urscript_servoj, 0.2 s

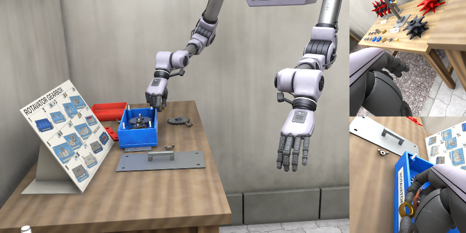R joints -27 31 111 27 -44 0, 341 -387 911, 0 -1 -100, 98 19 0, 11, tips 15 27 108, 22 62 110, 5 44 67, -12 41 59, -28 39 54. L joints 19 -3 70 -4 -53 1, 596 243 916, 0 0 -100, -100 0 0, 96, tips 15 12 123, 26 -105 124, 5 -106 125, -16 -106 122, -40 -102 103. Torso joints 635. Base. Camera 1624 567 1369, -79 -54 -29, -55 83 -5
servoj([-0.4778, 0.5448, 1.9352, 0.4757, -0.7697, 0.0043]) # right
rq_move(225) # right
set_thumb([0.015, 0.027, 0.108]) # right
set_index([0.022, 0.062, 0.110]) # right
set_middle([0.005, 0.044, 0.067]) # right
set_ring([-0.012, 0.041, 0.059]) # right
set_little([-0.028, 0.039, 0.054]) # right
servoj([0.3343, -0.0583, 1.2303, -0.0698, -0.9190, 0.0235]) # left
rq_move(0) # left
set_thumb([0.015, 0.012, 0.123]) # left
set_index([0.026, -0.105, 0.124]) # left
set_middle([0.005, -0.106, 0.125]) # left
set_ring([-0.016, -0.106, 0.122]) # left
set_little([-0.040, -0.102, 0.103]) # left
set_torso([0.635])
set_base([0.000, 0.000, 0.0000])

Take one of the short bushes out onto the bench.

servoj([-0.4623, 0.5598, 1.9691, 0.7786, -0.8558, -0.4715]) # right
rq_move(255) # right
set_thumb([0.016, 0.030, 0.107]) # right
set_index([0.022, 0.058, 0.108]) # right
set_little([-0.027, 0.039, 0.054]) # right
servoj([0.3343, -0.0575, 1.2309, -0.0689, -0.9189, 0.0231]) # left
set_base([0.000, 0.000, -0.0001])
